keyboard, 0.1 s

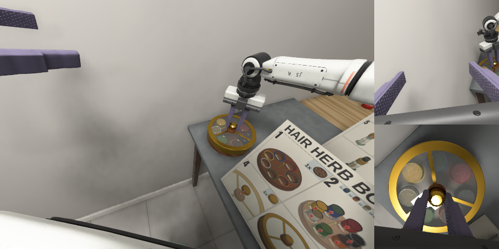R 200 431 390, 0 100 0, 89 0 -46, 31. L -236 69 260, 53 29 79, 76 25 -60, 128. Base. Camera 518, 0 74 67, 100 0 0

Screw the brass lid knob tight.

R> f1 e12 x6
